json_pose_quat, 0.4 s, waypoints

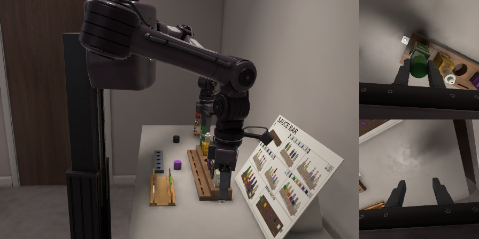R 387 -377 1057, 0 0 -100, -15 -99 0, 50. L 327 277 1004, 1 1 -100, 52 -85 0, 31. Base. Camera 336 -1091 1432, -9 96 -27, 99 10 3
{"right": {"position": [0.387, -0.377, 1.057], "rotation": [0.001, 0.997, -0.074, -0.001], "gripper": 0.050}, "left": {"position": [0.327, 0.277, 1.004], "rotation": [0.004, -0.963, -0.270, -0.005], "gripper": 0.031}, "base": [0.000, 0.000, 0.000]}

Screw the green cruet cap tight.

{"right": {"position": [0.386, -0.377, 1.057], "rotation": [0.001, 0.997, -0.075, -0.001]}, "left": {"position": [0.326, 0.276, 1.003], "rotation": [0.001, -0.982, 0.189, 0.001], "gripper": 0.001}}
